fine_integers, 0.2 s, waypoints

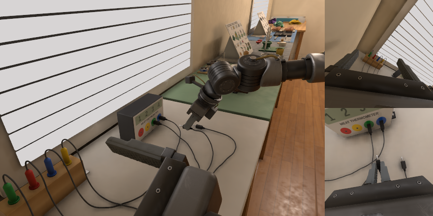R 504 -355 54, 47 -10 -87, -21 -98 0, 11. L 502 154 269, 97 -24 -7, -20 -91 37, 110. Camera 374 272 439, 30 -84 -45, -95 -32 -4
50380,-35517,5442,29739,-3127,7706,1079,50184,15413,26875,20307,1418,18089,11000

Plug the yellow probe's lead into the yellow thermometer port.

54836,-33650,6926,29711,-3116,7787,0,50230,15442,26845,20310,1422,18082,11000
